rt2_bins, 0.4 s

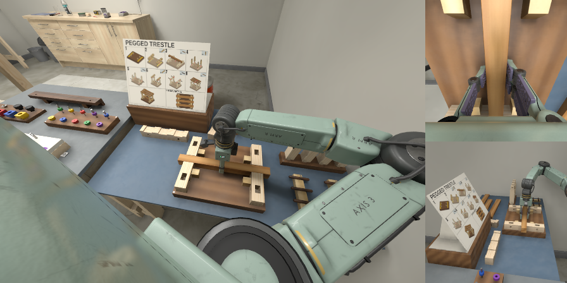R 515 171 64, 0 0 -100, 93 36 0, 35. Base. Head 31 49. Camera 223 41 575, 56 34 -75, 52 -85 0

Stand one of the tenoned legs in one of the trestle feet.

0 129 126 158 128 128 128 154 128 128 128 128 128
